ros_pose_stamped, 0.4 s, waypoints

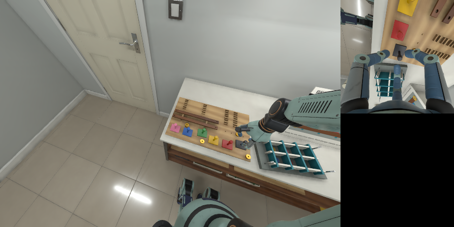R 347 -56 926, 1 -2 -100, 98 -22 2, 39, tips 0 -28 146, 24 14 146, -24 14 147. Base. Head 19 58. Camera 40 233 1473, 51 18 -84, 33 -94 0
pose: {position: {x: 0.3469, y: -0.0558, z: 0.9256}, orientation: {x: 0.780, y: 0.626, z: -0.001, w: 0.011}}
gripper: {position: 0.0391}
thumb: {thumb_x: 0.0000, thumb_y: -0.0276, thumb_z: 0.1464}
index: {index_x: 0.0241, index_y: 0.0141, index_z: 0.1461}
middle: {middle_x: -0.0235, middle_y: 0.0135, middle_z: 0.1467}
base: {forward: 0.0000, left: 0.0000, turn_left: 0.000}
head: {pan: 0.337, tilt: 1.004}

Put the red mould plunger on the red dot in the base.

pose: {position: {x: 0.3440, y: -0.0125, z: 0.8992}, orientation: {x: 0.847, y: 0.531, z: 0.004, w: 0.003}}
gripper: {position: 0.0392}
thumb: {thumb_x: 0.0000, thumb_y: -0.0277, thumb_z: 0.1464}
index: {index_x: 0.0242, index_y: 0.0141, index_z: 0.1461}
middle: {middle_x: -0.0234, middle_y: 0.0137, middle_z: 0.1464}
base: {forward: -0.0001, left: -0.0001, turn_left: 0.000}
